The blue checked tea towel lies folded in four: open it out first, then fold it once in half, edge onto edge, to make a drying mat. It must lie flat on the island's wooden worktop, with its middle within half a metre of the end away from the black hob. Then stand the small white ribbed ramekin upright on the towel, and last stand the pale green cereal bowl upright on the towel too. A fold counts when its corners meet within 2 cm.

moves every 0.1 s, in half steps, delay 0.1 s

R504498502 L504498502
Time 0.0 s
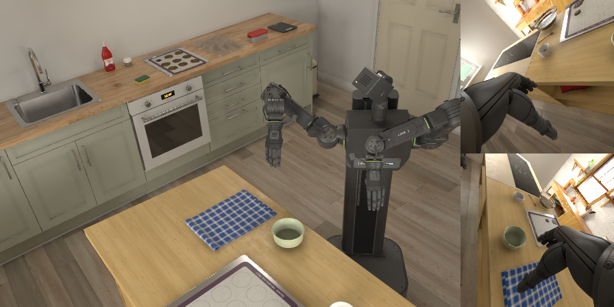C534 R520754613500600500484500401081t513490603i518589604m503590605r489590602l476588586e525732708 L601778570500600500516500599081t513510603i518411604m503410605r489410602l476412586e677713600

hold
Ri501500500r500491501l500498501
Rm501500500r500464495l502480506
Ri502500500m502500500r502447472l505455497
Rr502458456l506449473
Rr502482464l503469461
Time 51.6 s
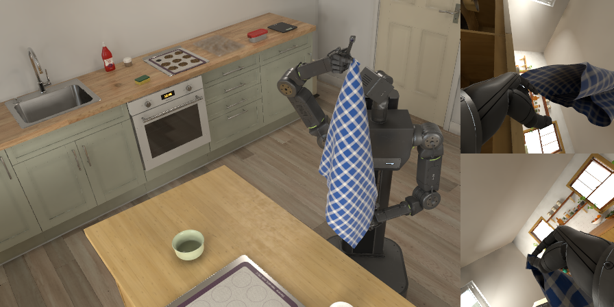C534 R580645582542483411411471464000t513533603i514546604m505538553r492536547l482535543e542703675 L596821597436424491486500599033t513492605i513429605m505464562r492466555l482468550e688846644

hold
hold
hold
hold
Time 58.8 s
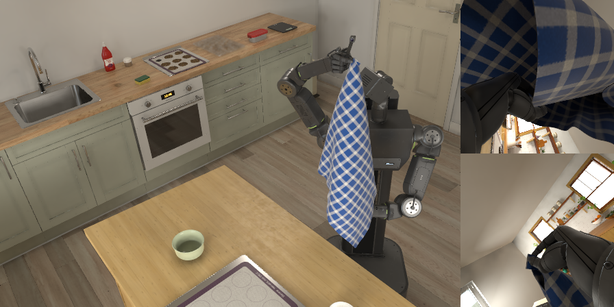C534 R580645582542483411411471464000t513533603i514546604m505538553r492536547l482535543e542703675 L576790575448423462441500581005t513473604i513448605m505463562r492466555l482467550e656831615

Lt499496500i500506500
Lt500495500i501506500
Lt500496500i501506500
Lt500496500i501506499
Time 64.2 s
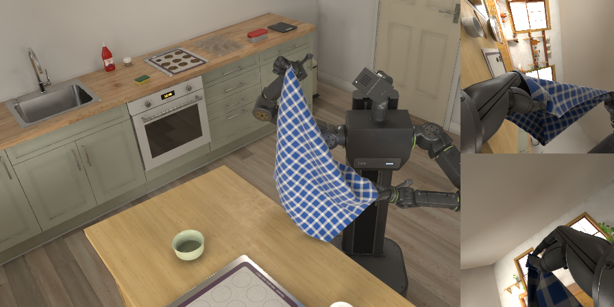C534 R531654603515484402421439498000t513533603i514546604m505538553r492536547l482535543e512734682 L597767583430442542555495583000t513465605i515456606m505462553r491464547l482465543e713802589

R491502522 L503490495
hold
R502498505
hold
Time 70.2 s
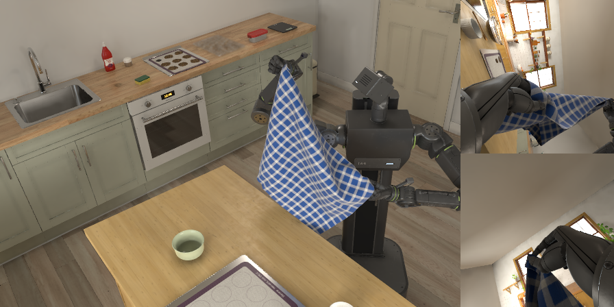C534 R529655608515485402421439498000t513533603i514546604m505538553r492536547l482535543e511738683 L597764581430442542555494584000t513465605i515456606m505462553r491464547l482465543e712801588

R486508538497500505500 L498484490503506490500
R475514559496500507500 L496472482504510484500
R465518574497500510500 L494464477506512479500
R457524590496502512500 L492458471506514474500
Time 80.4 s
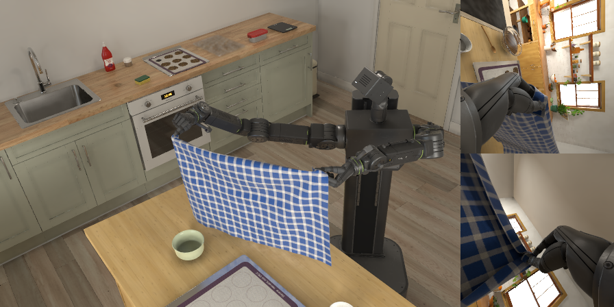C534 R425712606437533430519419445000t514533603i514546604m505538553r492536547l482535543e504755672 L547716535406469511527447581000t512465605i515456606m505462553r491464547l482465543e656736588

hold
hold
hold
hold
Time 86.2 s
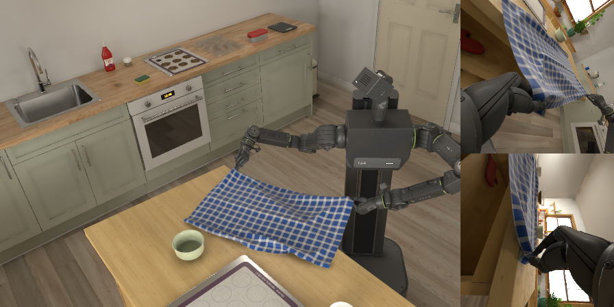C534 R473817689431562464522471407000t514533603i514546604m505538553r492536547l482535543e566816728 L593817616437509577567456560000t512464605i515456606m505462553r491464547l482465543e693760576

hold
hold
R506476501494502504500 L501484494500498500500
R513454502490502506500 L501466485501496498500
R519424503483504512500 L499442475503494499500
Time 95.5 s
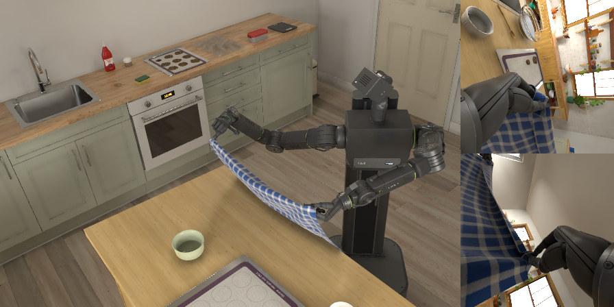C534 R454751653437532429535430438000t514533603i514546604m505538553r492536547l482535543e525800714 L539761542404480520528444578000t512465605i515456606m505462553r491464547l482465543e656748584

R470562476516502499500e494496495 L473558478501492503500
R482566487516502499500e504504502 L485560486501494498500
R491568495514500498500e509510505 L495562493
R498568499514500498500 L498560499500500496500
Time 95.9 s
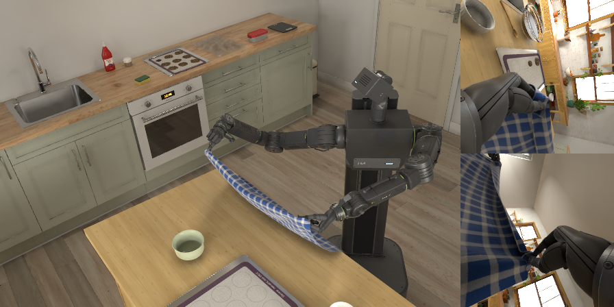C534 R449761649437539432534435431000t514533603i514546604m505538553r492536547l482535543e524799713 L534770538404479517526444579000t512465605i515457606m505462553r491464547l482465543e649759584

R500564500513500500500 L502556501500500496500
R503554499512500499500 L502548501
R502542501509500500500 L504536502499500497500
R502524501
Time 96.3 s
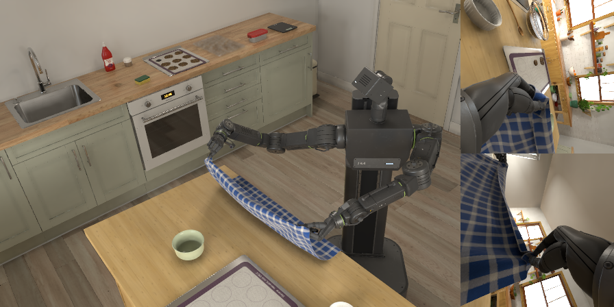C534 R448771649438544435533440427000t514533603i514546604m505538553r492536547l482535543e526802714 L533779538403481517524444579000t512465605i515457606m505462553r491464547l482465543e647766584

L503510504
R504502502
hold
hold
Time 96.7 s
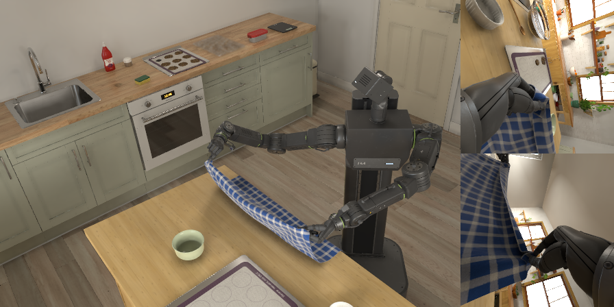C534 R448774649438545436533441426000t514533603i514546604m505538553r492536547l482535543e527803714 L533781538403482517524444579000t512465605i515457606m505462553r491464547l482465543e647768584

hold
hold
hold
hold
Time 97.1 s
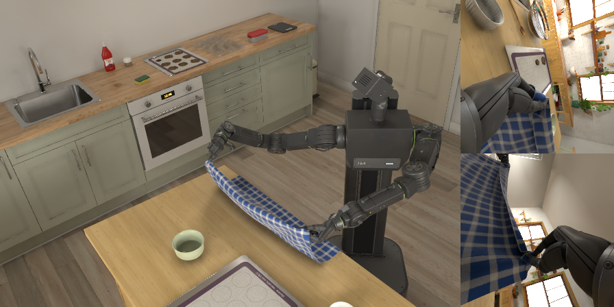C534 R448774649438545436533441426000t514533603i514546604m505538553r492536547l482535543e527803714 L533781538403482517524444579000t512465605i515457606m505462553r491464547l482465543e647768584

hold
hold
hold
hold
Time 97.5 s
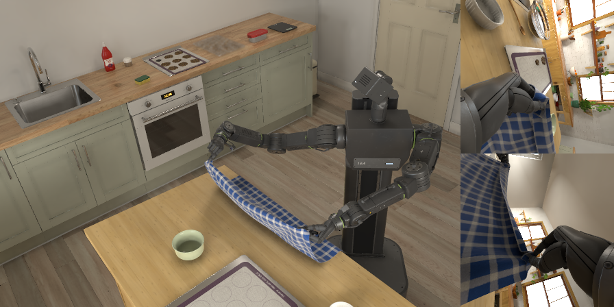C534 R448774649438545436533441426000t514533603i514546604m505538553r492536547l482535543e527803714 L533781538403482517524444579000t512465605i515457606m505462553r491464547l482465543e647768584

hold
hold
hold
hold
hold
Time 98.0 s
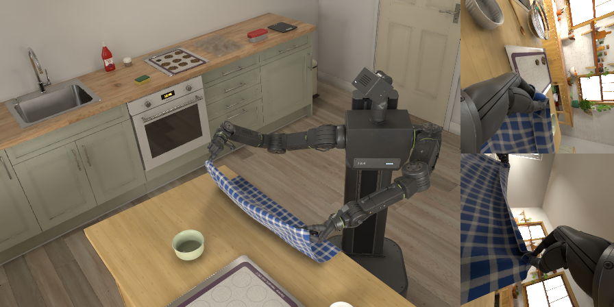C534 R448774649438545436533441426000t514533603i514546604m505538553r492536547l482535543e527803714 L533781538403482517524444579000t512465605i515457606m505462553r491464547l482465543e647768584

hold
hold
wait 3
R500492500 L504486502
R496484498497500501500 L504474502
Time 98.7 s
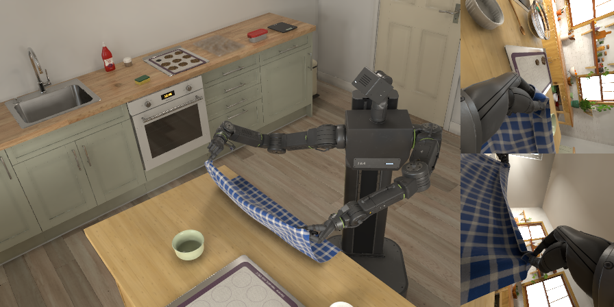C534 R448774649438545436533441426000t514533603i514546604m505538553r492536547l482535543e527803714 L533781538403482517524444579000t512465605i515457606m505462553r491464547l482465543e647768584

R492472494494500499500 L504456502499500502500
R488464492491500500500 L503446504501500503500
R488460489491500500500 L503438504500500504500
R488458489490500502500 L503432504
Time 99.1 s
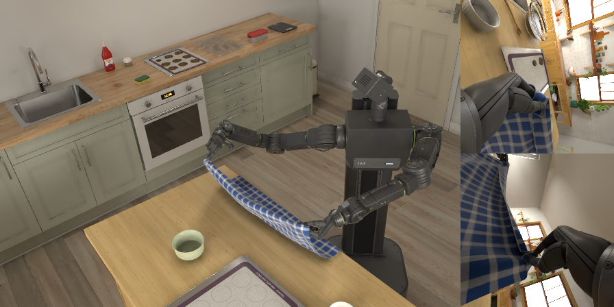C534 R446770648438543435533439428000t514533603i514546604m505538553r492536547l482535543e525801712 L533775538403481517525444579000t512465605i515457606m505462553r491464547l482465543e647765584

R488456489490500502500e479480485 L504430502500500504500
R485456490490500502500 L505428503
R485456490490500502500 L505430503500498504500
R487458491491500500500 L504434504
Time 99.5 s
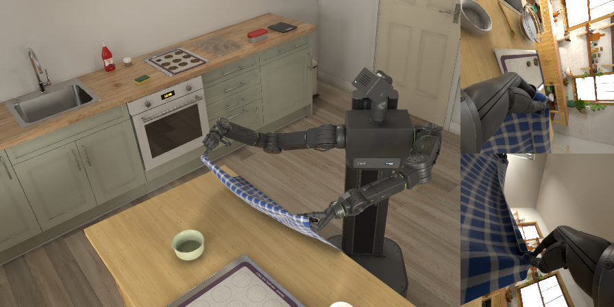C534 R444763646438540432534436431000t514533603i514546604m505538553r492536547l482535543e522799710 L533764538404480517526444579000t512465605i515457606m505462553r491464547l482465543e647759585

R490464493491500500500 L503446504500500504500
R494474495 L503458504
R497482496 L504474502
R501490498497500501500 L504484502
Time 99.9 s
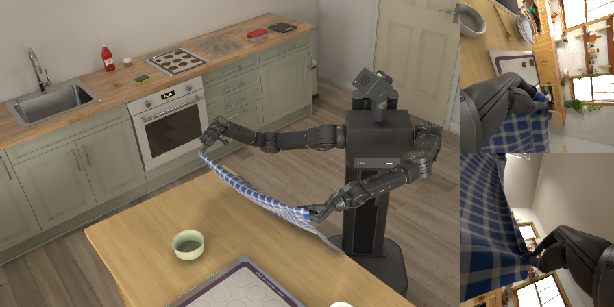C534 R442758644438537431534433434000t514533603i514546604m505538553r492536547l482535543e519796707 L533756538404478517526445579000t512465605i515457606m505462553r491464547l482465543e647755586

hold
hold
hold
hold
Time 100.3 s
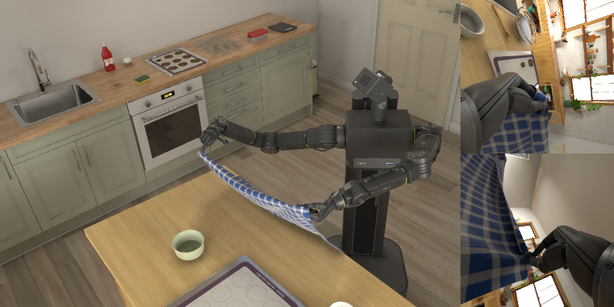C534 R442758644438536430534432435000t514533603i514546604m505538553r492536547l482535543e518796707 L533755538404478517527445579000t512465605i515457606m505462553r491464547l482465543e647755586

hold
hold
hold
hold
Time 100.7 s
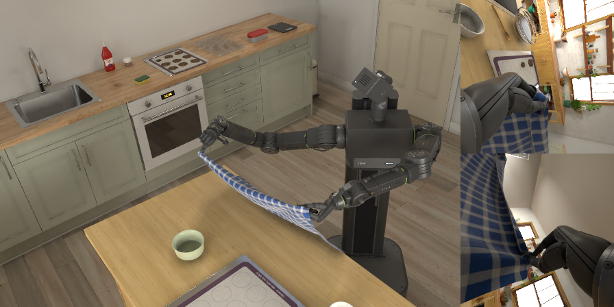C534 R442758644438536430534432435000t514533603i514546604m505538553r492536547l482535543e518796707 L533755538404478517527445579000t512465605i515457606m505462553r491464547l482465543e647755586

hold
hold
hold
hold
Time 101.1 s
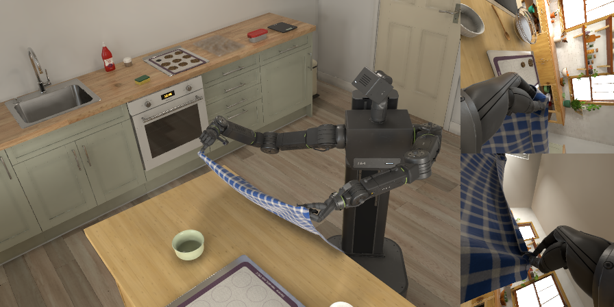C534 R442758644438536430534432435000t514533603i514546604m505538553r492536547l482535543e518796707 L533755538404478517527445579000t512465605i515457606m505462553r491464547l482465543e647755586

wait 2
R494494495 L505492503
R485490486 L505484503
R475484474 L504474504
R469480469 L503468504
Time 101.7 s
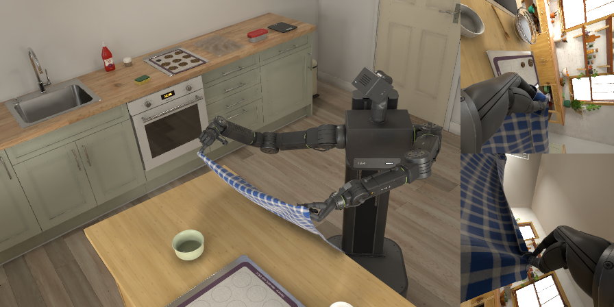C534 R441757643438536430534432435000t514533603i514546604m505538553r492536547l482535543e517795706 L533754538404478517527445579000t512465605i515457606m505462553r491464547l482465543e647755586

R464478464 L503466504
R464480464 L504470502
R471494469 L504486502
R479512478 L504508502
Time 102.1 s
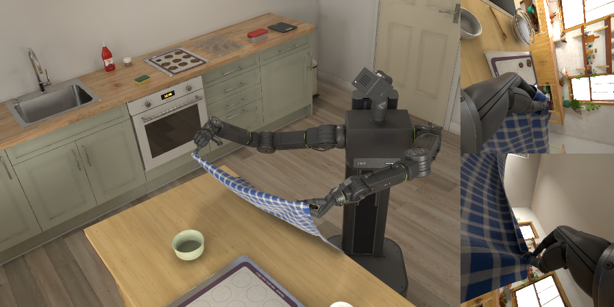C534 R435755638438536430534432435000t514533603i514546604m505538553r492536547l482535543e513791701 L533750538404478517526445579000t512465605i515457606m505462553r491464547l482465543e647753587

R489532490e499504497 L503534504
R496548498 L503554504
R503556504502502501500 L503566504
R509556509 L504572502
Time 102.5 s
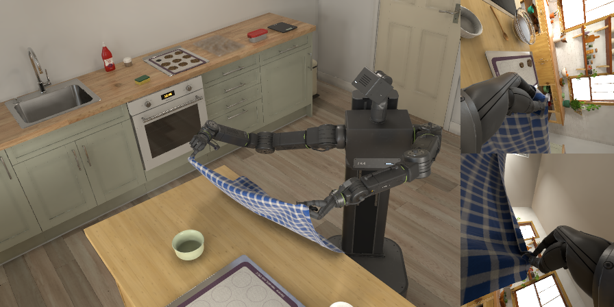C534 R432758635438536430534432435000t514533603i514546604m505538553r492536547l482535543e512790699 L533753538404478517527445579000t512465605i515457606m505462553r491464547l482465543e647755586

R521550517507500499500 L503574504499500497500
R529544526512500499500 L505574503500500496500
R537538534516500499500 L504572504499500493500
R539534538516500499500 L504570504
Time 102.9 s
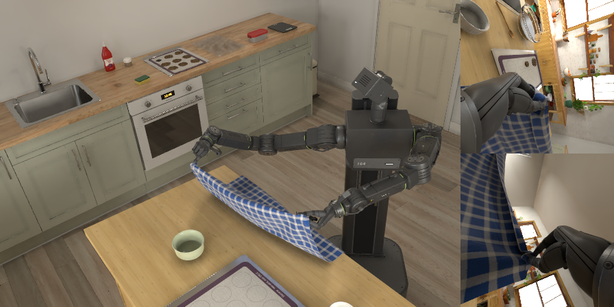C534 R434767636438538432534434433000t514533603i514546604m505538553r492536547l482535543e515795702 L533765537404478517526445579000t512465605i515457606m505462553r491464547l482465543e647760585

R538526535516500499500 L504560504501500494500
R531522527e522504531 L503550504
R521512517509500500500e514500521 L504530502
Re506498510
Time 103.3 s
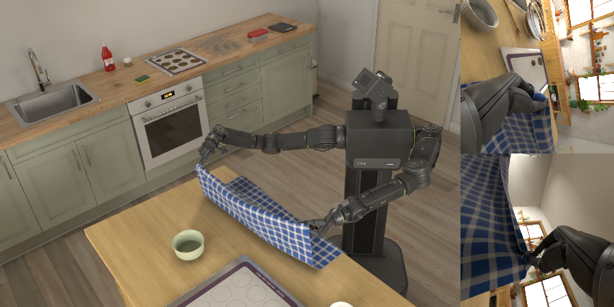C534 R439772642437544436533440427000t514533603i514546604m505538553r492536547l482535543e520798708 L533775538403481517524444579000t512465605i515457606m505462553r491464547l482465543e647765584

R506500505
R504498504500500500500 L503500504
hold
R504498502
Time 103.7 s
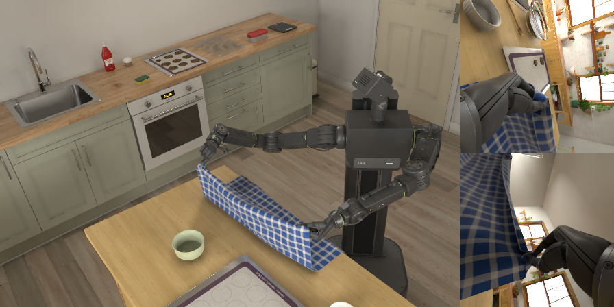C534 R440773643437545437533442426000t514533603i514546604m505538553r492536547l482535543e521798709 L533778537403482517524444579000t512465605i515457606m505462553r491464547l482465543e647766584

hold
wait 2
R504498504 L505498503498500499500
R512506508502500501500 L512504508497502496500
R523516516504500500500 L519510512495504493500
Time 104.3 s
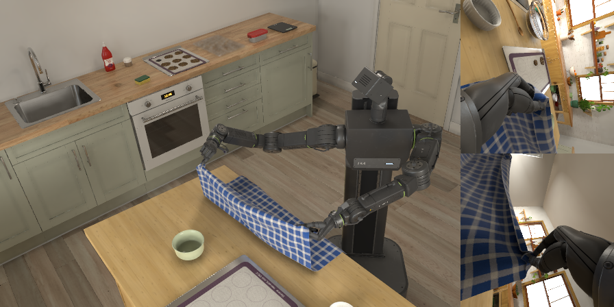C534 R440773643437545436533441426000t514533603i514546604m505538553r492536547l482535543e521798709 L533778538403482517524444579000t512465605i515457606m505462553r491464547l482465543e647766585

R537528525506502501500 L531518518493508487500
R546536532509502500500 L540524522490512484500
R554542539511504501500 L545530527489514481500
R558546540511504501500e556526544 L548532529488516480500
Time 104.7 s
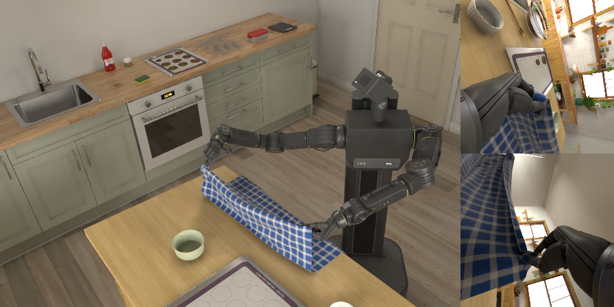C534 R445777646437547438533444424000t514533603i514546604m505538553r492536547l482535543e525801713 L536780540403488520524445580000t512465605i515456606m505462553r491464547l482465543e651763583

R560550541511504501500e561532540 L548534529487516478500e553506480
R561552544511502501500e561542526 L550534530487518478500e553514480
R562552542512502499500e560544519 L550534530484518478500e552516481
R560552541512502499500 L550536530484518478500
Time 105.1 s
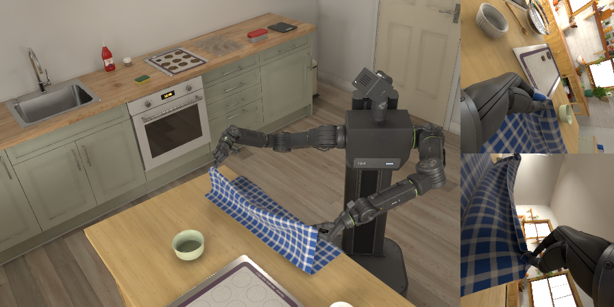C534 R453785652435550443531449420000t514533603i514546604m505538553r492536547l482535543e534806719 L543786544404501529525448582000t512465605i515456606m505462553r491464547l482465543e659762579

R560554541512504499500 L551540532483518480500
R559554543510506498500 L552542535483518480500
R559554543511506496500 L554546536481520479500
R557554542509506496500 L555546537481520479500
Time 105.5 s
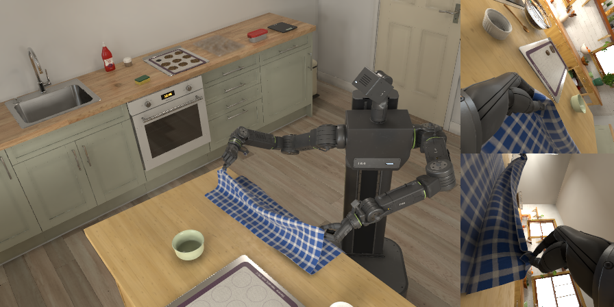C534 R462794659434553447529454416000t514533603i514546604m505538553r492536547l482535543e545812722 L551793549408514537527452584000t512465605i515456606m505462553r491464547l482465543e667763577

R557554542509506496500 L556548535481520479500
R555554541509506496500 L556548535480520481500
R554554540509506496500e574514517 L552546535480520481500
R551550537509506496500 L548544533482518482500
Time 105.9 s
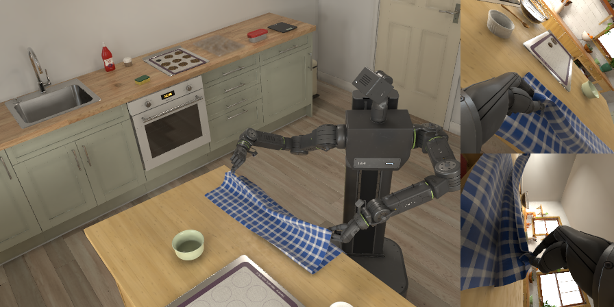C534 R471803665433557453525457413000t514533603i514546604m505538553r492536547l482535543e557816725 L560801554415528544530458585000t512464605i515456606m505462553r491464547l482465543e674763576

R543540531506506496500 L542536528486516484500
R533530523 L531526522490512488500
R521518515 L521516515
L512508508497504496500
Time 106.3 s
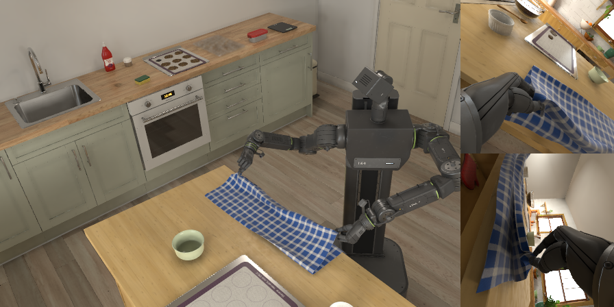C534 R478810670433560457521460411000t514533603i514546604m505538553r492536547l482535543e567818727 L567808558422539549535462586000t511464605i515456606m505462553r491464547l482465543e679763576

hold
hold
hold
hold
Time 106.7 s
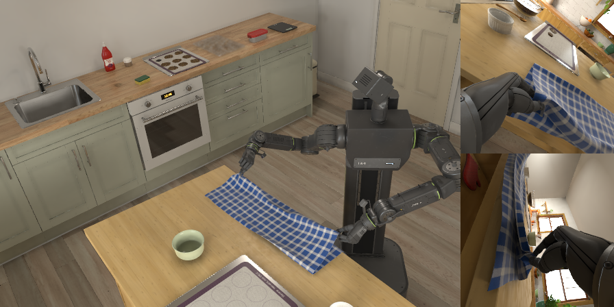C534 R479811671433561457521460411000t514533603i514546604m505538553r492536547l482535543e568819727 L568809559423541549535463586000t511464605i515456606m505462553r491464547l482465543e680763576

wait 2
R506504505504500500500 L505504503493506496500
R512510508506502501500 L509512505487512491500
R516516513511502501500 L513518506479520485500
R518518513513502502500 L514522507476524481500i502517493
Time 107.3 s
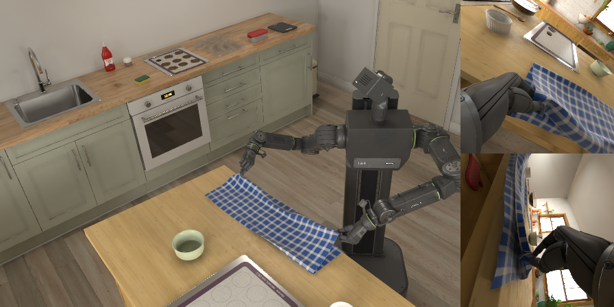C534 R480812672432561459520462410000t514533603i514546604m505538553r492536547l482535543e569818727 L568810559426545550538465586000t511464605i515456606m505462553r491464547l482465543e680764575

R516516513510502503500t499501499i500499499m500500502r500499501l500500501 L513520506478522482500t502492497i501508497m500501502r500500501l500500501
R513512509508502502500t499488501i499512501m500500504r500499503l501499504 L511516505482516487500t502509500i499491500m500502506r500501502l501501504
Rt499479502i499521502m500498507r500497506l501497505 L506508505488510492500t502520499i498479500m500501506r500502507l501502505
R506504505t499480502i499520502m500499507r500498507l501499505 Lt502522499i497476499m500500505r500501504l500501505
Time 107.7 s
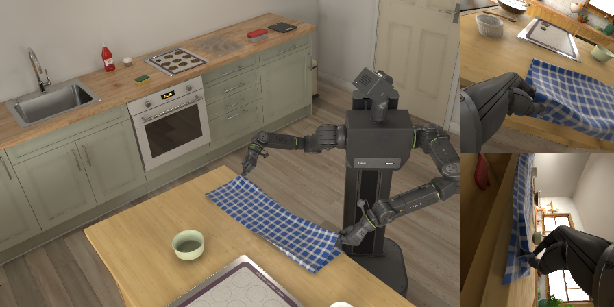C534 R482815674431563463520467408004t513528603i513552604m506537556r492535549l482534545e572818728 L570814560437557552544471585000t512469605i515453606m505464557r492464549l482466545e680765575

Rl500500503 Lt500515499i498484499
Rm500501503l500500502 Li500495500m500500504r500500502
Lt500501500m500500503l500500501
R502498501l500500501 Li500501500
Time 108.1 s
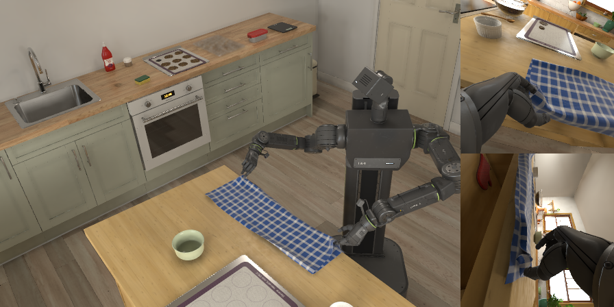C534 R482816674431563464519468407028t512512605i513568606m505537562r492533555l482533549e573818728 L571815560438559552545472585026t513487604i513434605m505464562r492465553l482467549e680765575

Lr500500501l501500501
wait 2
Lr500501501
R503496504 L504498500
R506494505 L509494496
R512488511e506506496 L521488490
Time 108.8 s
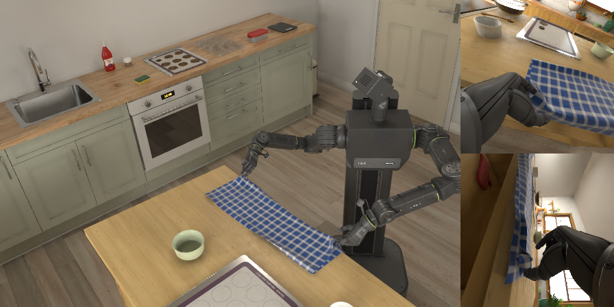C534 R482815674431563464520468407029t512511605i513568606m505537563r492533555l482533550e573818728 L571814560438559552545472585025t513487604i512435605m505464563r492466555l482467550e680765575

R521482517e512514490 L532482485e527492500
R527476522e515512492 L542476479
R529472526 L549470473
R528464530 L556464470
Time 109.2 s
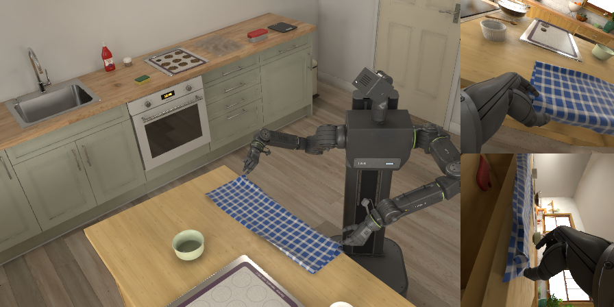C534 R485813676431563464519468407029t512511605i513568606m505537563r492533555l482533550e575819727 L575812558438559552545472585025t513487604i512435605m505464563r492466556l482467550e683764575

R525456530 L559458467
R518442531 L562446462
R511432532 L565438456
R503432529 L559438458
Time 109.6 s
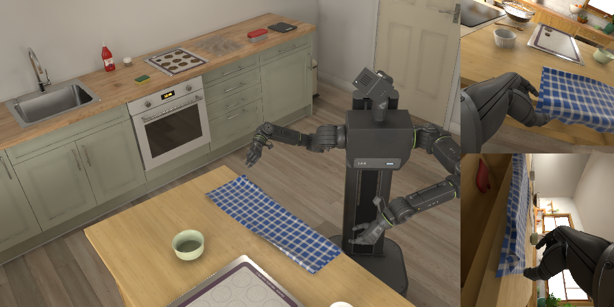C534 R489806681431563464519468407029t512511605i513568606m505537563r492533555l482533550e577817729 L584805552438559552545472585025t513487604i512435605m505464563r492466556l482467550e691764576

R501440525 L550448467
R501460516 L533466479
hold
L508492497
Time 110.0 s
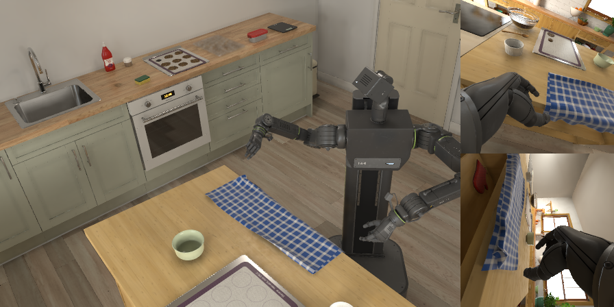C534 R489797684431563464520468407029t512511605i513568606m505537563r492533555l482533550e574812733 L591798547438559552545472585025t513487604i512435605m505464563r492466556l482467550e697763577

hold
hold
hold
hold
